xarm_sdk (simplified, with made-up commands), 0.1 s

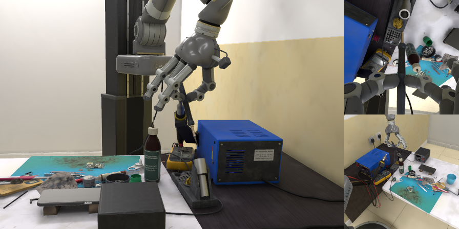R 576 -328 239, -32 -3 -95, -19 -98 10, 7, tips 0 -16 158, 30 94 176, 0 14 160, -30 94 176. Camera 1140 -947 360, -69 70 -19, 71 70 3
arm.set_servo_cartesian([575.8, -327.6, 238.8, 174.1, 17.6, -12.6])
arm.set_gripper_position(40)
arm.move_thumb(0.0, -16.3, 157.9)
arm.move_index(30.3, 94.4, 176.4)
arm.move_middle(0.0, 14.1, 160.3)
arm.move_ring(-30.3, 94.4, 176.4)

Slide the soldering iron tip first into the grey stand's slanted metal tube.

arm.set_servo_cartesian([588.6, -334.8, 218.6, 174.1, 17.6, -13.1])
arm.set_gripper_position(0)
arm.move_thumb(0.0, -5.0, 151.3)
arm.move_middle(0.0, -3.7, 149.7)
